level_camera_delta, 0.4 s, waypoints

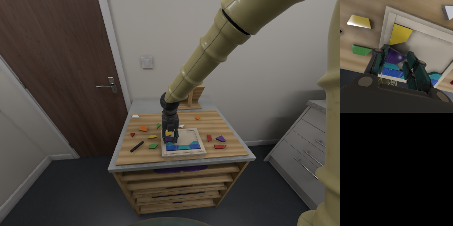R 1 473 431, 0 100 0, 100 0 9, 47. Base. Camera 531, 0 58 82, 100 0 0

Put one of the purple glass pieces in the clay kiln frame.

R500500500500500500515 B500500501
